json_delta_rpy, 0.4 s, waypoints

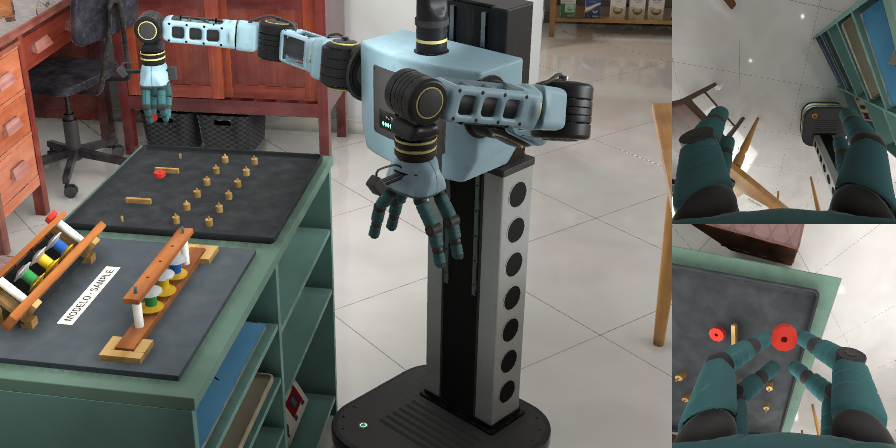R 230 -737 116, 0 0 -100, -70 -71 0, 22, tips 19 -19 131, 19 19 131, -19 13 129, -19 -13 130. L 518 402 276, 0 0 -100, 0 -100 0, 112, tips 19 66 131, 19 -66 131, -19 -66 131, -19 66 131. Base. Camera 1496 1327 947, -60 -67 -43, -74 67 -2

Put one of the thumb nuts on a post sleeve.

{"right": {"position": {"x": 0.6, "y": -0.1, "z": 27.5}, "rotation": {"roll": -0.1, "pitch": 0.2, "yaw": 0.1}, "grip": 0.06, "thumb": {"thumb_x": 0.0, "thumb_y": 7.0, "thumb_z": -2.1}, "index": {"index_x": 0.0, "index_y": -10.3, "index_z": -3.9}, "middle": {"middle_x": 0.0, "middle_y": -3.3, "middle_z": -1.8}, "ring": {"ring_x": 0.0, "ring_y": 3.3, "ring_z": -1.1}}, "left": {"position": {"x": 0.1, "y": 1.0, "z": -0.2}, "rotation": {"roll": -0.1, "pitch": -0.1, "yaw": 0.0}}, "base": {"forward": 0.2, "left": 0.3, "turn_left": 0.0}}
